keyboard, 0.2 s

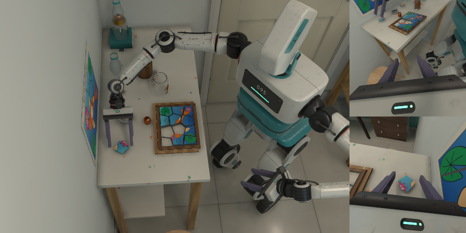R -217 1581 877, 7 69 -72, -100 0 -9, 86. L 332 1526 692, -58 64 50, 66 0 76, 65. Base. Camera 2433, 1 84 54, 100 -2 0

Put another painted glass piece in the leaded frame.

R> f12 w1
